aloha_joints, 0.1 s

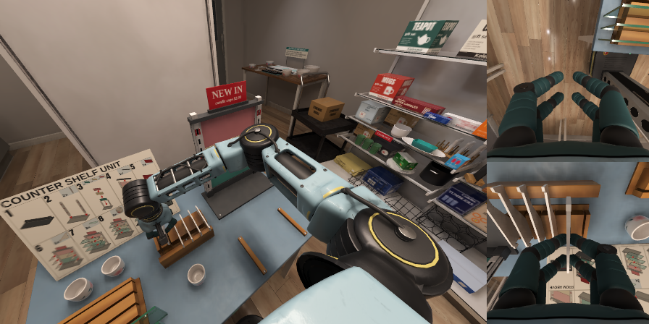R joints 90 19 -105 93 74 -72 -8, 505 -24 867, 26 -1 -97, 6 100 0, 0, tips 19 -6 130, 19 7 130, -19 7 131, -19 -7 130. L joints 95 133 -84 130 -86 100 -93, 204 501 983, 0 0 -100, 0 -100 0, 12, tips 19 15 131, 19 -14 131, -19 -14 131, -19 14 131. Torso joints 676. Base. Head -40 40. Camera 118 -52 1386, 59 -49 -64, -64 -77 0
[1.658, 2.316, -1.467, 2.266, -1.507, 1.739, -1.615, 0.11, 0.019, 0.015, 0.131, 0.019, -0.014, 0.131, -0.019, -0.014, 0.131, -0.019, 0.014, 0.131, 1.575, 0.326, -1.827, 1.619, 1.292, -1.265, -0.143, 0.00, 0.019, -0.006, 0.130, 0.019, 0.007, 0.130, -0.019, 0.007, 0.131, -0.019, -0.007, 0.130, 0.676, 0.000, 0.000, 0.000, -0.697, 0.698]

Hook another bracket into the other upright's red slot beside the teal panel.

[1.660, 2.316, -1.467, 2.268, -1.507, 1.741, -1.613, 0.11, 0.019, 0.015, 0.131, 0.019, -0.014, 0.131, -0.019, -0.014, 0.131, -0.019, 0.015, 0.131, 1.651, 0.477, -1.780, 1.729, 1.350, -1.314, -0.221, 0.00, 0.019, 0.014, 0.118, 0.019, -0.024, 0.109, -0.019, -0.024, 0.110, -0.019, 0.023, 0.109, 0.676, 0.000, 0.000, 0.000, -0.697, 0.698]
